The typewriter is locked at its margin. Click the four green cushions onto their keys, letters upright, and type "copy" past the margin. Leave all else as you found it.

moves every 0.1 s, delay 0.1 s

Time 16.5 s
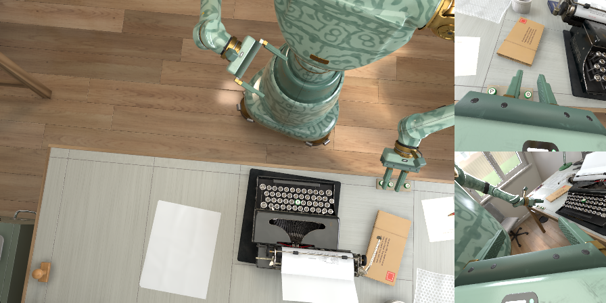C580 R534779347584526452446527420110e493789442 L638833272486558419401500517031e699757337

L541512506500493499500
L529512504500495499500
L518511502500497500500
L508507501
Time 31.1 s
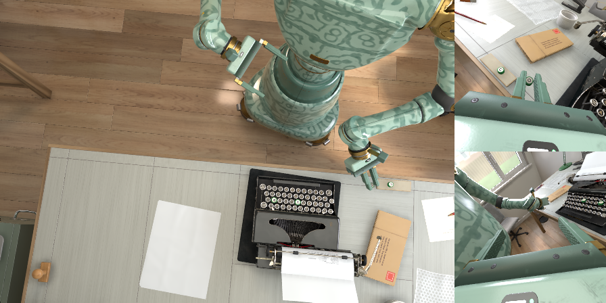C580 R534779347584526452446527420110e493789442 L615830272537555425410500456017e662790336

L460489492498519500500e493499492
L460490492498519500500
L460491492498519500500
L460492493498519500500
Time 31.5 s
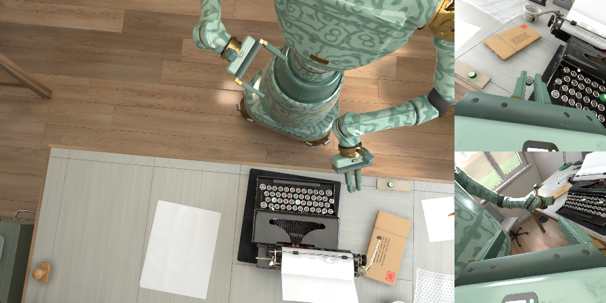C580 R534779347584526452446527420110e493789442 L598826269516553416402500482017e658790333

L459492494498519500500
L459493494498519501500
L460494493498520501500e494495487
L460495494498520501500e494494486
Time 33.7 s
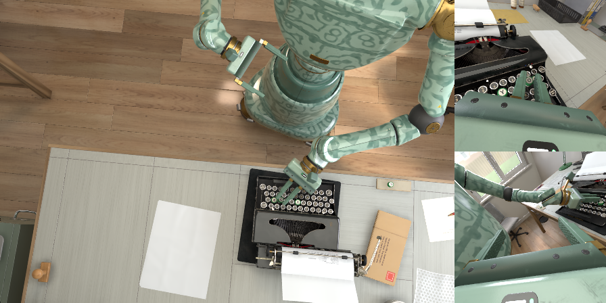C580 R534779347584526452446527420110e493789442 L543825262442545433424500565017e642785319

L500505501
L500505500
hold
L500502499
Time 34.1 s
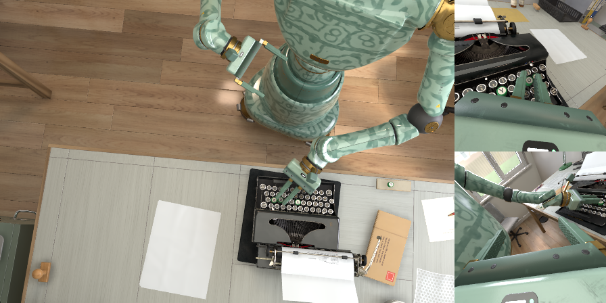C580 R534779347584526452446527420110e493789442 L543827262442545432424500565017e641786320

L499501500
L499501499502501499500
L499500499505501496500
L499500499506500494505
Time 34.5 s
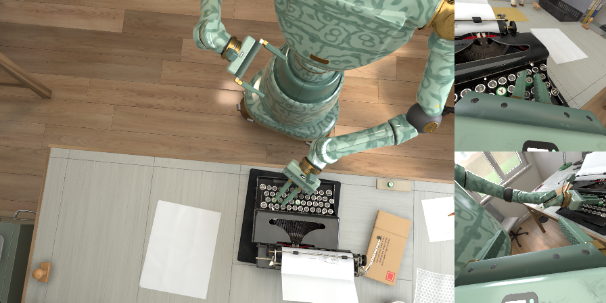C580 R534779347584526452446527420110e493789442 L542828261442547434425500566017e641784318

L500500500505500495500
L500500500
hold
hold
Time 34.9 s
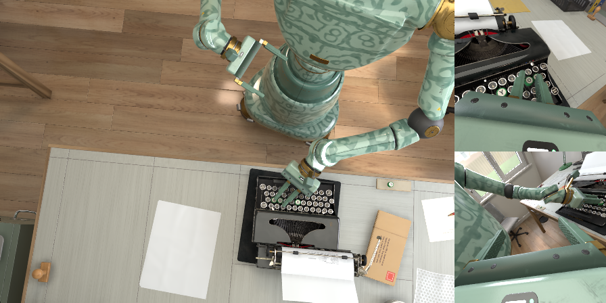C580 R534779347584526452446527420110e493789442 L542828261445554437425500566022e640782315

hold
L500495501
L499491501
L495493505502500499500
L490498508503500497500e490495494
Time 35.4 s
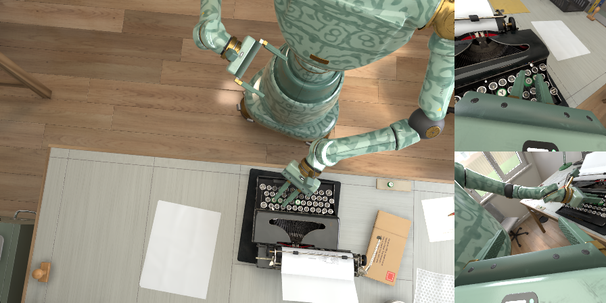C580 R534779347584526452446527420110e493789442 L542826261445554437425500566022e640781314

L491504507e490497496
L497508502501500499500e495501500
L500509500
L500508500
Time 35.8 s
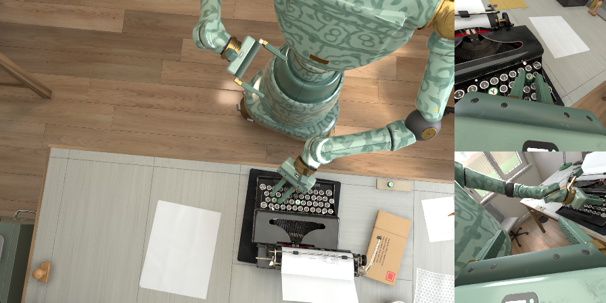C580 R534779347584526452446527420110e493789442 L539828263446557438425500566022e637781314

hold
L501504501
L502498500
L501492500
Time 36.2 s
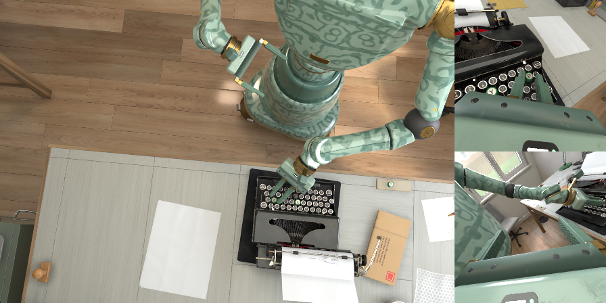C580 R534779348584526452446527420110e493789442 L539828263446557438425500566022e637781314

L491491501
L483496502
L486503502
L495507501
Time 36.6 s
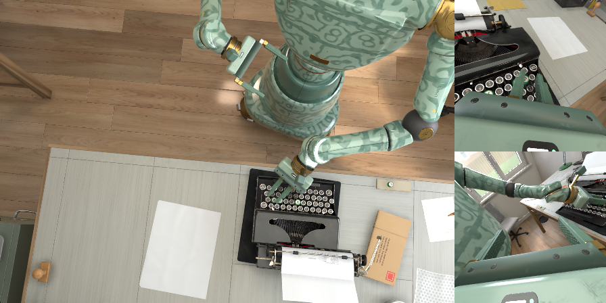C580 R534779347584526452446527420110e493789442 L535826264446557438425500566022e633781314

L501509500
L501507501
L501506501
hold
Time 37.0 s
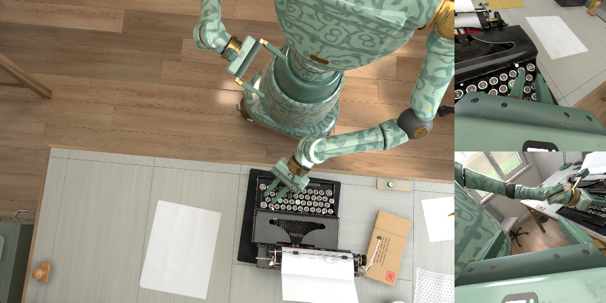C580 R534779348584526452446527420110e493789442 L534828264446557438425500566022e632782315

hold
hold
L501498500
L503491501
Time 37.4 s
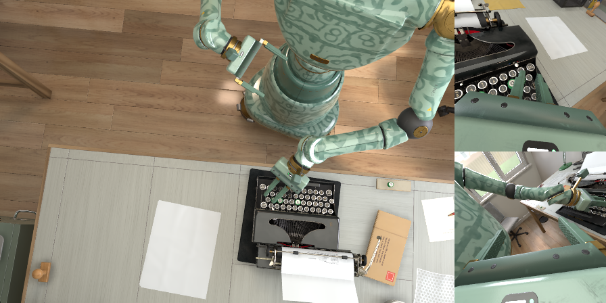C580 R534779348584526452446527420110e493789442 L534828264446557438425500566022e632782315

L515485501501497500500e516493493
L531486503501495500503
L545492504500493500500
L554498505500491500500
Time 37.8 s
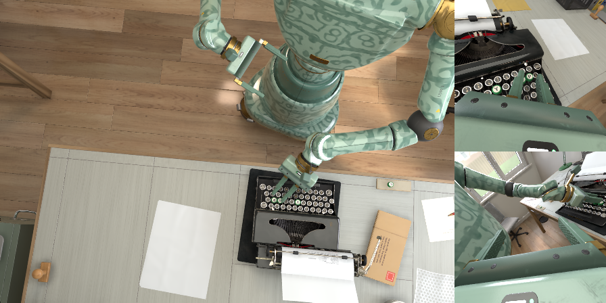C580 R534779347584526452446527420110e493789442 L545823265450557435421500561025e643780313

L558502505500490500500
L559503506500491500500e545495512
L559505506500491500500e544492512
L558506506500490500503
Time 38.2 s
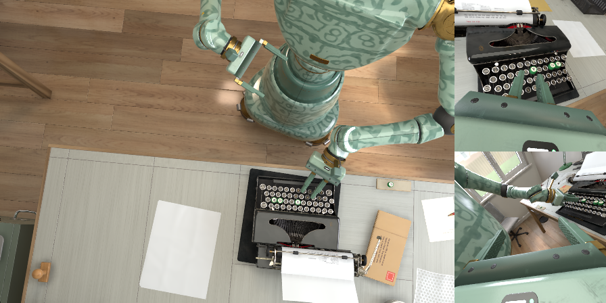C580 R534779347584526452446527420110e493789442 L570824267459558430414500550025e662779318

L558507506500490500500
L558507506500491500500
L558509506500491499500
L558509506500490499500
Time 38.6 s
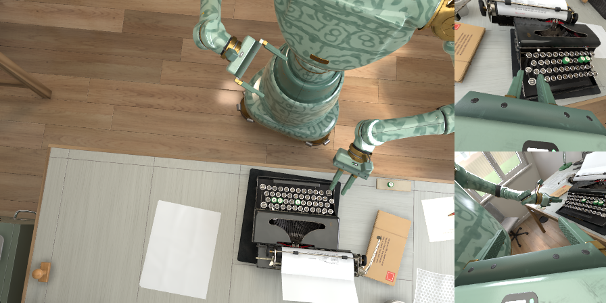C580 R534779347584526452446527420110e493789442 L594827270469558425408500539028e678774325

L558510506501490500500e531479513
L557511507501491500503e529477511
L557512507500491500500
L556513507500491499500
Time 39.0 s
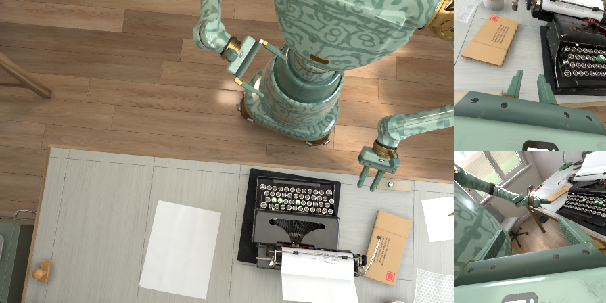C580 R534779347584526452446527420110e493789442 L618831273479558422403499526031e691765331

L551513506500491499500
L544514505500493500500
L532513504500495500500
L520512503500496499500
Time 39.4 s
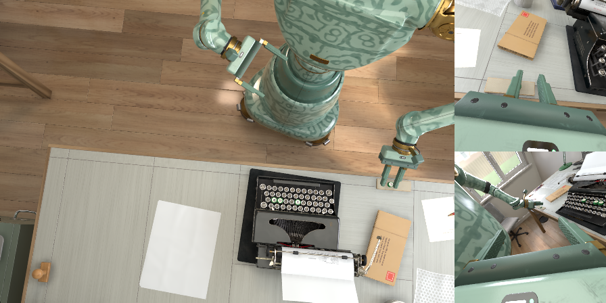C580 R534779347584526452446527420110e493789442 L636837274487558420401500516031e697759335

L509508501
hold
L500501500
hold
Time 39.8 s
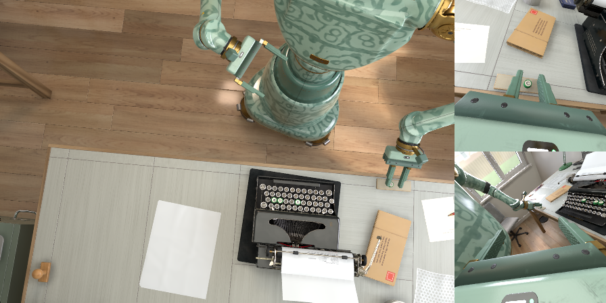C580 R534779347584526452446527420110e493789442 L639839275489558420401500514031e696760335

hold
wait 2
L500503500500500501491
L500506501501499501500
L500507501
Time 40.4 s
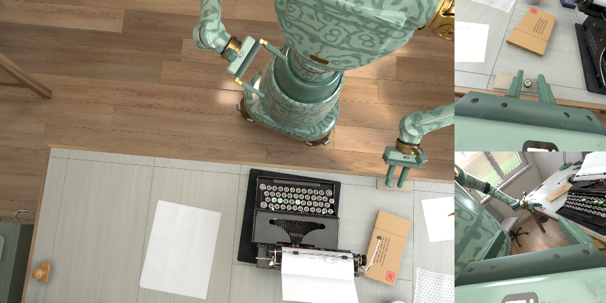C580 R534779347584526452446527420110e493789442 L639840275489559420401499514022e696761335

L500506500
L500505500
L500504500
L500502501
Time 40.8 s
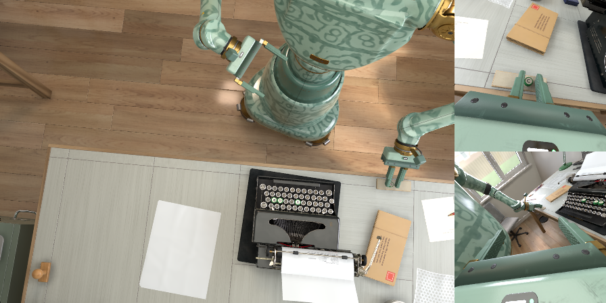C580 R534779347584526452446527420110e493789442 L639843275489559420401499513022e695762336

L500501501
hold
L500500500500500500492
hold
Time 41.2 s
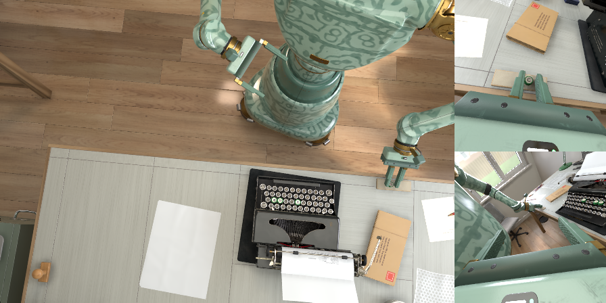C580 R534779347584526452446527420110e493789442 L639843275489559420401499513017e695763336

hold
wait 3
L501495500
L499489500
L490482499499500500500
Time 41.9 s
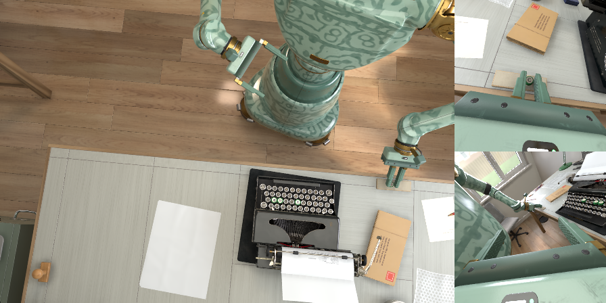C580 R534779347584526452446527420110e493789442 L638841275489559420401499513017e696761336

L479478498498501500500
L466478496498501500500
L456481495497501500500e482519492
L450484495497501500500e475526491
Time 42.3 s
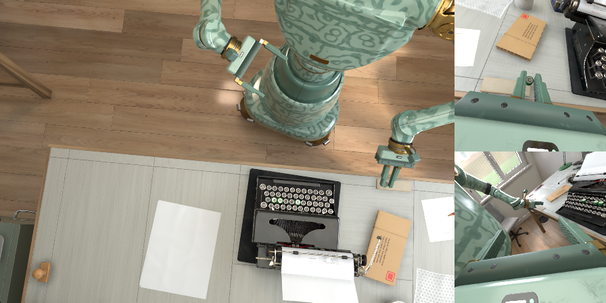C580 R534779347584526452446527420110e493789442 L626833274488557419401500514017e692765333

L448487496497501501500e471529493
L448490496497501501500e468530494
L449491496496501501500e464528494
L448492496496502501500
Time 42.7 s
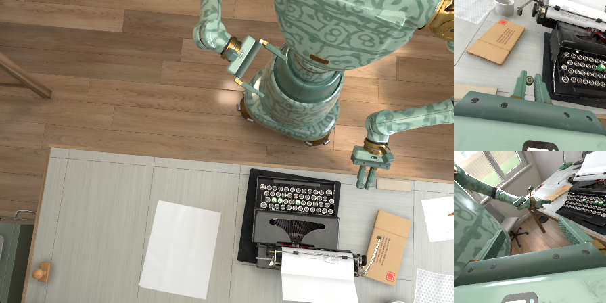C580 R534779347584526452446527420110e493789442 L604828272486553416401500516017e678777331

L448493496497502500500
L447495497497502500500
L449497497497501501500
L454500497497501501500e459515495
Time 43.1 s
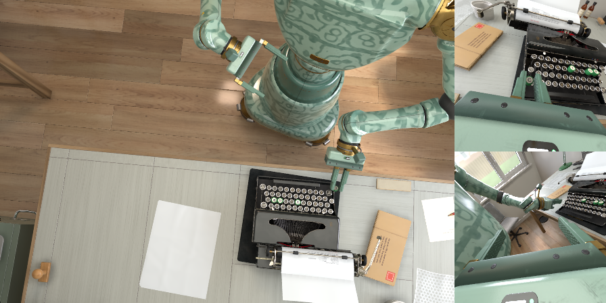C580 R534779347584526452446527420110e493788442 L582827270484549414402500518017e660787329

L461502497
L472504498499501501500
L482506500499501501500
L492505500
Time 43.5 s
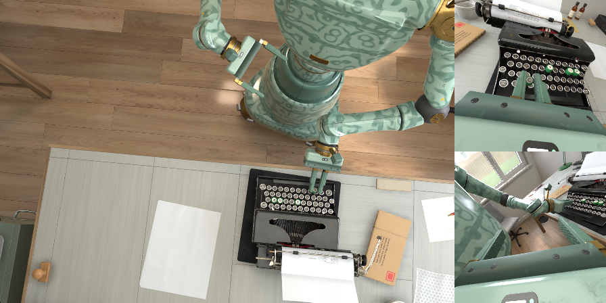C580 R534779347584526452446527420110e493789442 L569829269483547413402500519017e648790328

hold
L500500500
hold
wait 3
L501504501
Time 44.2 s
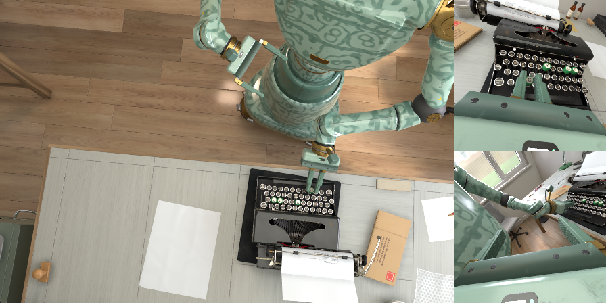C580 R534779347584526452446527420110e493789442 L568829269483547413402499519017e648791329

L501508501
L500508501
L500506501
L500504500
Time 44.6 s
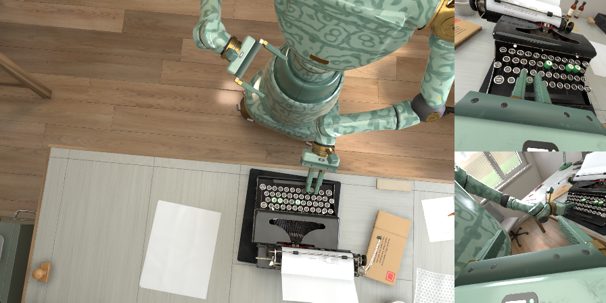C580 R534779347584526452446527420110e493789442 L569832270483546413402500519017e647791330

L500502499
L499500498501500499500
L499500498502500499500
L499501499506500499500
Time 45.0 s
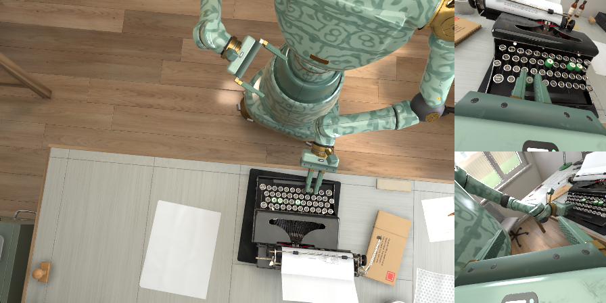C580 R534779347584526452446527420110e493789442 L568833269483547413402500519017e647791329

L500500500509501499510
L500500501507501499505
hold
hold
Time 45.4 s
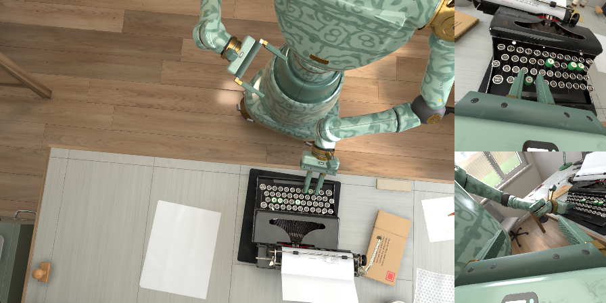C580 R534779347584526452446527420110e493789442 L568833269483555418402500520022e647790328

hold
hold
L501495500
L500491500
L493492501502499499500
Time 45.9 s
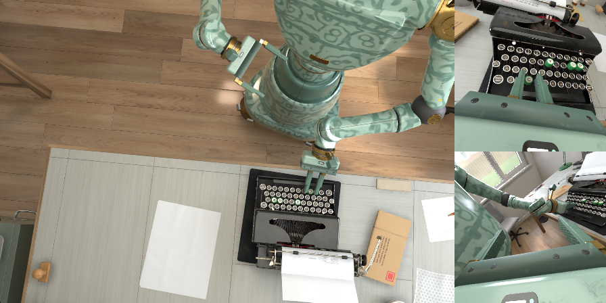C580 R534779347584526452446527420110e493789442 L568831269483555418402500520022e647790327

L486498502504500499500e486498494
L488504501
L496508500502500500500
L500509501
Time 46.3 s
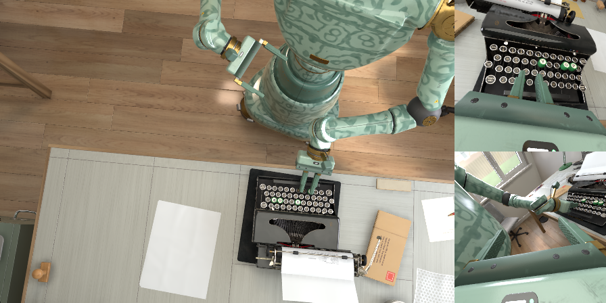C580 R534779347584526452446527420110e493789442 L564832269484559421402500519022e643790326

L500508501500500500500
hold
hold
hold
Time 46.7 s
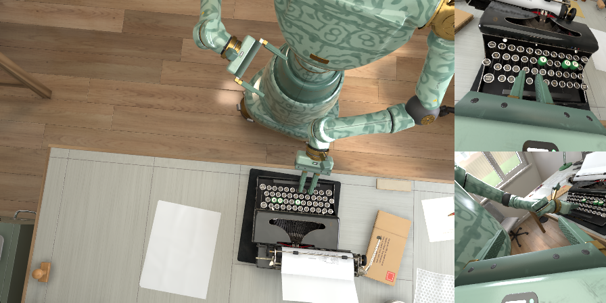C580 R534779348584526452446527420110e493789442 L564833269484558420402500520022e642790327

L502498501
L504490499502500500509
L513484491501498500500
L526482483500497500521e521490490
L538484477499496500500e529487490
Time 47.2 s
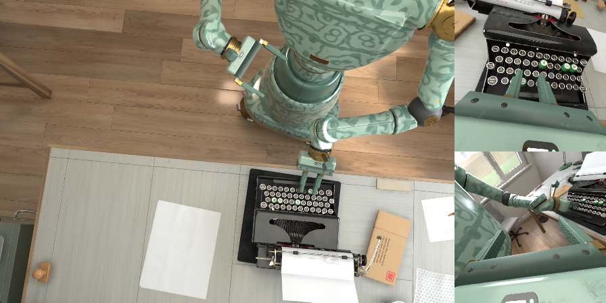C580 R534779347584526452446527420110e493789442 L568829267486559420402500518044e647788324

L544486472499495500511e533485491
L544490472499495500500e531486494
L539493476499496500504e526487496
L529498483499497500500
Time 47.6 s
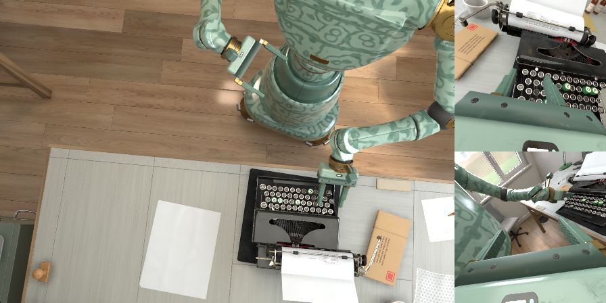C580 R534779347584526452446527420110e493789442 L585824256490558419401500512060e660782321

L519501488500498500500
L510503494
L503502498500499500500
hold
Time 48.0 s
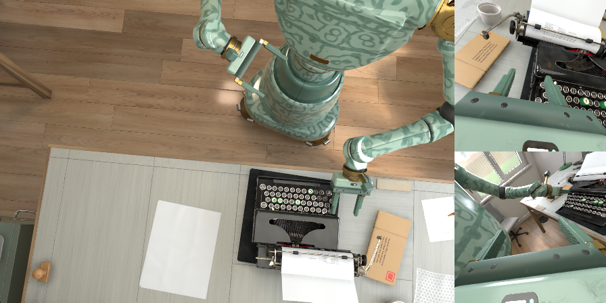C580 R534779347584526452446527420110e493789442 L592824252492558419400500510060e663781321

hold
hold
L500506500
L500511500500499500500
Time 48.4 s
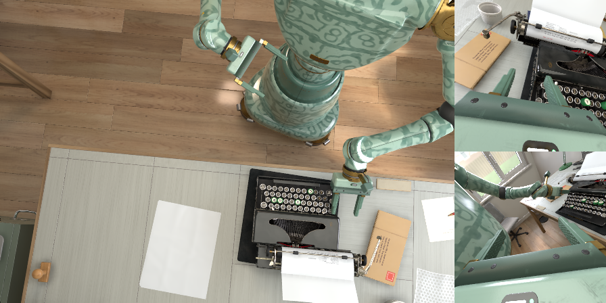C580 R534779347584526452446527420110e493789442 L592824252493557418400500509060e662781322

L500514500
L500513500
L500511500
L501509501
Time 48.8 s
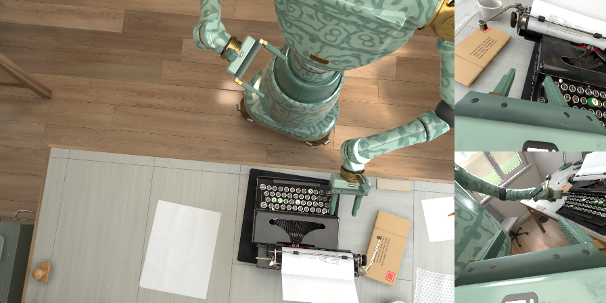C580 R534779347584526452446527420110e493789442 L592830251493557418400500508060e660783323

L501506501
hold
L501504500
hold
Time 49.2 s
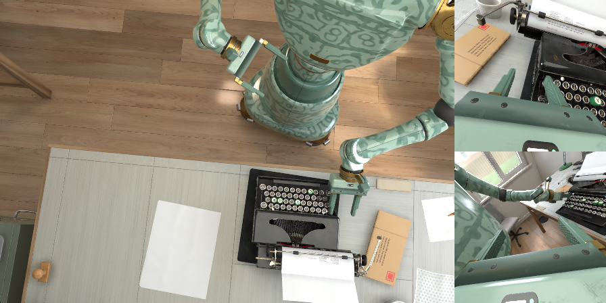C580 R534779348584526452446527420110e493789442 L592831252493557418400499508060e660784324

L501502500
L501490500
L499478501501501499500e506491491
L488477507500505499500
L475486516500509499500
